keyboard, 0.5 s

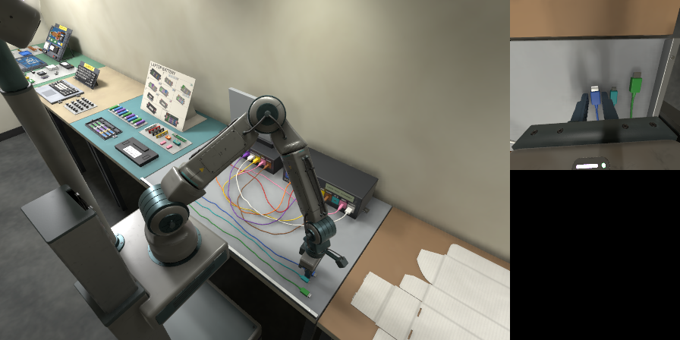R 180 878 497, 0 100 0, -60 -1 -80, 24. Base. Camera 890, 0 66 75, 100 1 0

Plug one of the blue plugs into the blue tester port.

> r1 x24
